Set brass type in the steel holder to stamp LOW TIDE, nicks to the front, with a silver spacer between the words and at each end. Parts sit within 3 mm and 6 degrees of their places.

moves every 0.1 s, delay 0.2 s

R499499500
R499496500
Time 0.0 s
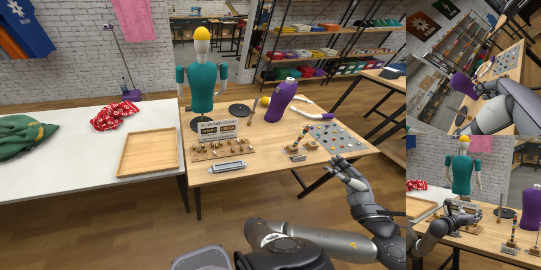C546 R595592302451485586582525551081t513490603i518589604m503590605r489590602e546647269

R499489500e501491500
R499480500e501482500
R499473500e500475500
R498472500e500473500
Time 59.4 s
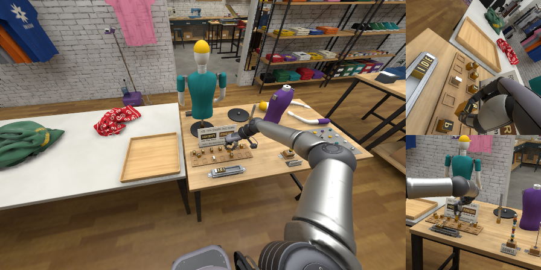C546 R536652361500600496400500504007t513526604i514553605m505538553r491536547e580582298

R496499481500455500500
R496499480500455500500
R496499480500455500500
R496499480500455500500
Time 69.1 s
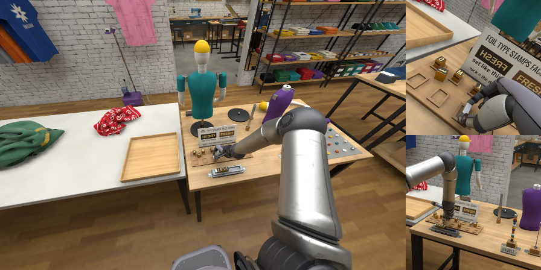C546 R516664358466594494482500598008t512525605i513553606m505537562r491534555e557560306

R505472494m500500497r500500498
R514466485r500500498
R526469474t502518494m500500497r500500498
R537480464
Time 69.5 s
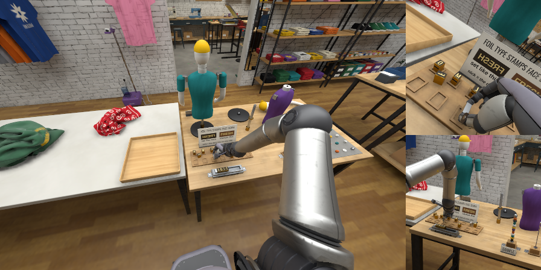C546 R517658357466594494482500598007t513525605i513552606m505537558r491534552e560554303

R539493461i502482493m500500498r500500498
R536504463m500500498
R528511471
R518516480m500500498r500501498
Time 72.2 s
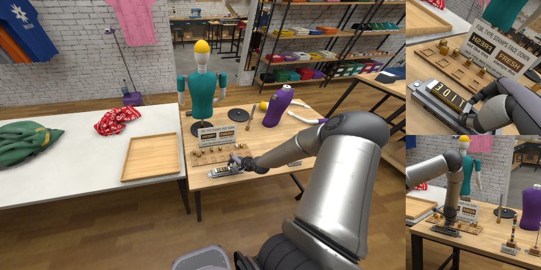C546 R534662340466594494483500599007t513525605i513552606m506538552r491536547e574555296

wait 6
Rt501513496i502488496
Rt500504499i500496499
Rt500499500i500501500
Rt500498500i500502500
Rt500497500i500503500
Rt500496500i500505500
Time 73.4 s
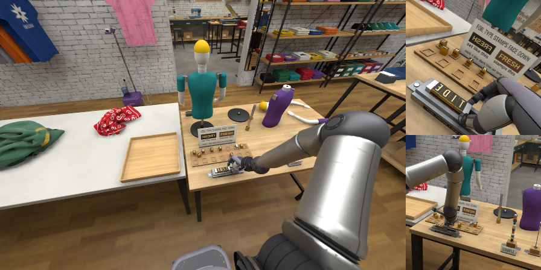C546 R534662340466594494483500599010t513524605i513554606m506538552r491536547e574555296

Rt500493500i499509500m500500502r500499504
Rt500496500m500498506r500498506
Rt500498500i500504500m500500506r500498507
Ri500500499m500500505
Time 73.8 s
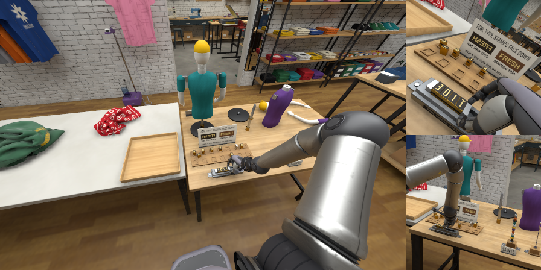C546 R534663340466594494483500599019t512518605i512561606m506537554r491535550e574555296

R499496499m500500505r500500503
R499488499i500499500
R501479502m500500502
R507473513501500497500m500500501r500500501
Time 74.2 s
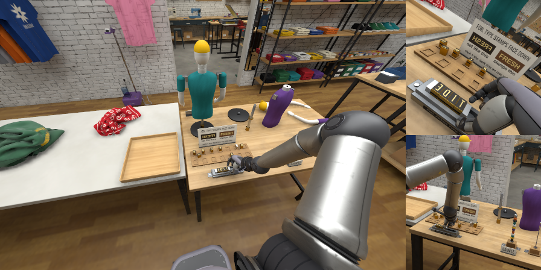C546 R534661340466594494483500599019t512518605i512561605m506537562r491534555e574554295

R515473525501501494500
R523480539501502491500i500499500
R528489548501503489500
R530496552502503488500
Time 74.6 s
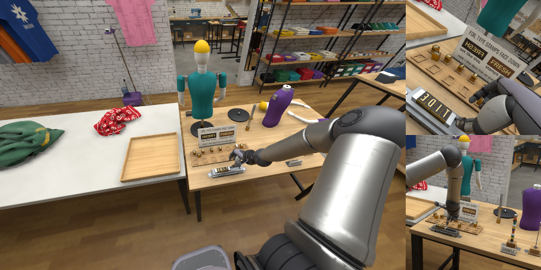C546 R539653347471596495484500599019t512518605i512561606m506537562r491534555e575549292

R531499553502503488500
R530499552502503488500
R529500550502503488500
R526504545502503489500
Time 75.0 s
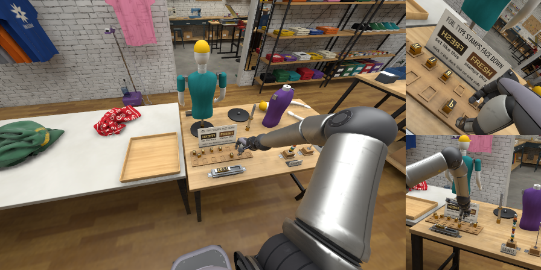C546 R550653365484599497487501599018t512518605i512560606m506537562r491534555e573554296

R521510537501503491500
R514515524501502494500
R508516513
R503511504
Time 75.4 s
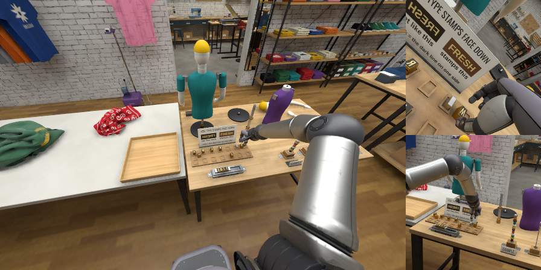C546 R558656379495600499490501600018t512518605i512560606m506537562r491534555e570562301

hold
hold
hold
R499506499500501500500
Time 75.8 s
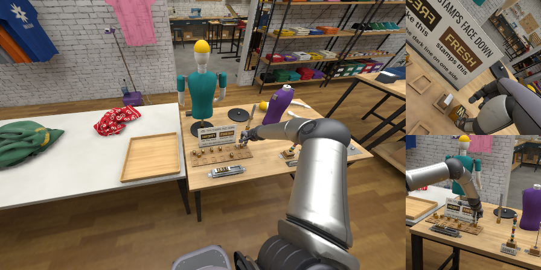C546 R559659380496600499491500600018t512518605i512560606m506537562r491534555e570565302

R499511499500502500500
R499514499
R499512499
R499508499
hold
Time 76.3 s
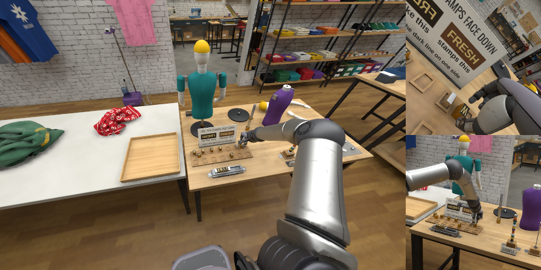C546 R559662380496600499493501600018t512518605i512560606m506537562r491534555e568567304

hold
hold
Rt500505500i500494500
Rt500506500
Rt500506500i500493500
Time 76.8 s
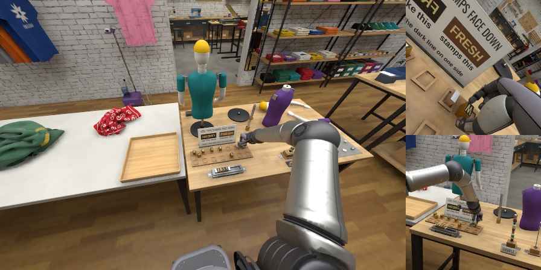C546 R559664380496600499493500600018t512518605i512560606m506537562r491534555e568568304

Rt500505500i501493500
Rt500505500i501493500
Rt501503499i501495499
Rt501510497i501490497m500500499r500500498
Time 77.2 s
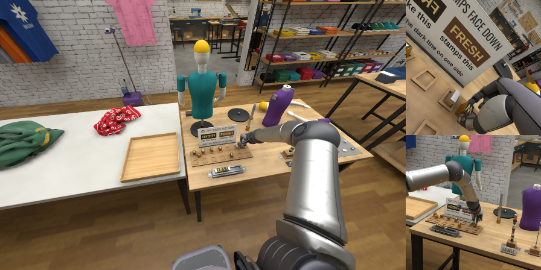C546 R559664380496600499493500600009t512523605i513553606m506537562r491534555e568568304

Rt502517494i503485494m500500497
R500497499t502519493i503484493r500500497
R500487499t502520494i503482493m500500497
R499475498501498499500t501518494m500500497r500500498
